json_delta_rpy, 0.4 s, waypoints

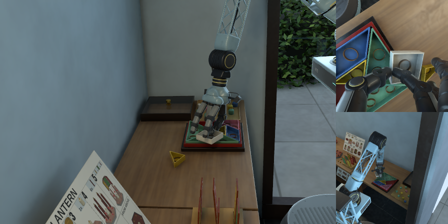R 624 87 889, 16 18 -97, 66 72 24, 0, tips 0 -12 175, 30 94 176, 0 8 178, -30 95 176. Base. Camera 762 1536 1551, 3 -93 -37, -100 0 -6

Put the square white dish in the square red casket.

{"arm": {"position": {"x": 6.1, "y": -59.9, "z": 0.0}, "rotation": {"roll": 0.3, "pitch": 0.0, "yaw": 28.2}, "thumb": {"thumb_x": 0.0, "thumb_y": 18.9, "thumb_z": -9.7}, "index": {"index_x": 0.0, "index_y": 0.1, "index_z": -0.1}, "middle": {"middle_x": 0.0, "middle_y": -30.8, "middle_z": -17.9}, "ring": {"ring_x": 0.0, "ring_y": -0.4, "ring_z": 0.2}}, "base": {"forward": 0.1, "left": 0.0, "turn_left": 0.0}}
